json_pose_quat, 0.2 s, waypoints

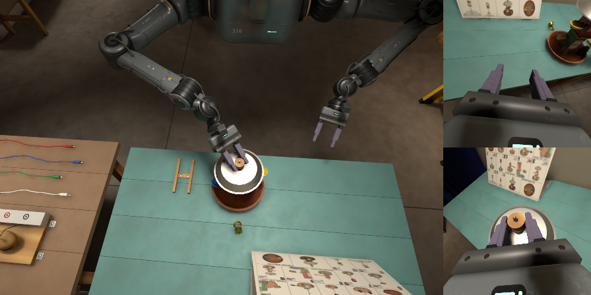R 608 -40 223, 65 55 -53, 64 -77 0, 35. L 454 275 137, 77 -28 -57, -34 -94 0, 56. Base. Camera 966 -51 995, -47 -6 -88, -7 100 -3
{"right": {"position": [0.608, -0.040, 0.223], "rotation": [0.166, -0.822, -0.299, -0.455], "gripper": 0.035}, "left": {"position": [0.454, 0.275, 0.137], "rotation": [0.080, 0.874, -0.152, 0.454], "gripper": 0.056}, "base": [0.000, 0.000, 0.000]}

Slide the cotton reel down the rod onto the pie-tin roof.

{"right": {"position": [0.608, -0.041, 0.222], "rotation": [0.166, -0.823, -0.299, -0.454], "gripper": 0.053}}
